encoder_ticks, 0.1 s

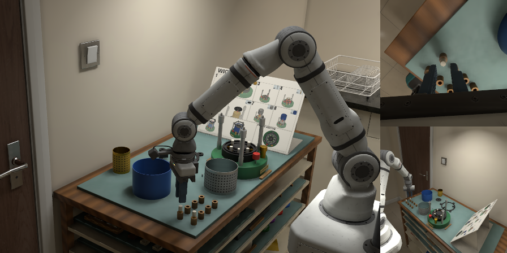R joints -35 28 108 0 44 -16, 477 288 89, 0 0 -100, 78 -63 0, 24. Torso joints 508. Base. Camera -226 1359 815, 50 -79 -36, -83 -55 5
1653,2368,3277,2046,2546,1866,24,508,0,0,2048

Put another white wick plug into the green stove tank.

1653,2377,3279,2046,2534,1860,24,508,0,0,2048
